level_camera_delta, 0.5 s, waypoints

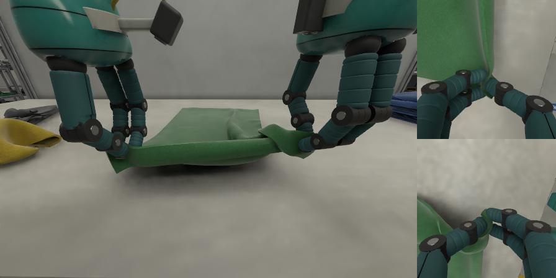R 122 72 163, 1 100 1, 19 1 -98, 0, tips 0 -7 142, 12 6 144, -12 9 145. L -104 82 159, 1 100 5, -1 5 -100, 0, tips 0 6 142, 12 -7 144, -12 -6 144. Base. Head 0 25. Camera 944, 0 42 91, 100 0 0

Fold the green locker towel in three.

R504522482494522500500t500517491i500487494m500485493 L499526483494500500500t500477485i500519490m500519490 B500500500 E500500
